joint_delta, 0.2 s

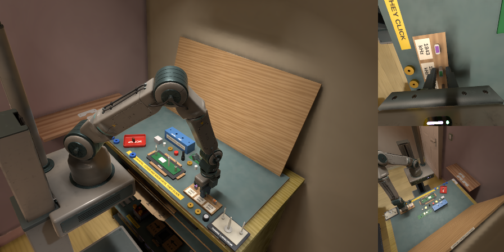R joints 52 46 17 115 -31 24 -100, 418 -280 856, 0 0 -100, 100 -1 0, 22. Torso joints 596. Base. Camera -179 -739 1700, 59 58 -56, 73 -68 7

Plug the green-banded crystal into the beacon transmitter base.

R500500501499500501500479 B500500500
